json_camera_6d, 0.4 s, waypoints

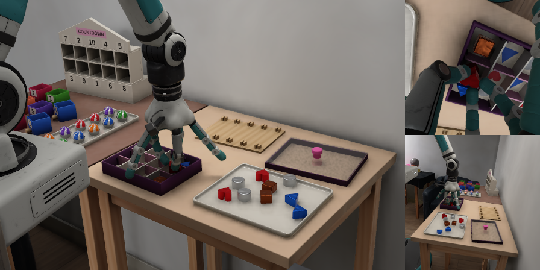R -65 56 1238, 4 91 42, -33 -38 86, 21, tips 0 -17 147, 101 -33 138, 11 14 147, -12 16 147, -102 -33 138. Camera 613, -4 -91 -42
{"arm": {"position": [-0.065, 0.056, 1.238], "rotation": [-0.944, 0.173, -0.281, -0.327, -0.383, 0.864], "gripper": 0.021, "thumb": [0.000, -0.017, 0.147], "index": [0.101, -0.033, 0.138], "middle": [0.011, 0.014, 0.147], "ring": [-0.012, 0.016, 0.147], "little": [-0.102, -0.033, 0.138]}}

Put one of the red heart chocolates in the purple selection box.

{"arm": {"position": [-0.065, 0.057, 1.238], "rotation": [-0.944, 0.174, -0.282, -0.329, -0.384, 0.863], "gripper": 0.006, "thumb": [0.000, -0.014, 0.145], "index": [0.102, -0.034, 0.137], "middle": [0.008, 0.012, 0.146], "ring": [-0.009, 0.013, 0.145], "little": [-0.106, -0.034, 0.134]}}
